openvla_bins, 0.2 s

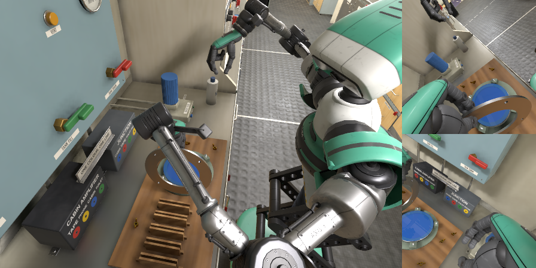R 71 -227 850, -3 88 47, -100 -1 -5, 20, tips 15 29 125, 24 64 125, 6 64 126, -10 41 66, -22 39 59. L -67 50 676, -3 74 68, -18 66 -73, 0, tips 16 -40 124, 24 -53 126, 7 -53 125, -10 -42 56, -22 -42 51. Base. Camera 722, 4 -74 -68

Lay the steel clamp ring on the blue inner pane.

128 128 128 128 128 128 53 128 128 128 128 128 128 128 128 128 128 128 128 128 128 128 129 129 136 125 126 127 0 128 128 128 128 128 128 128 128 128 128 128 128 128 128 128 128 128 128
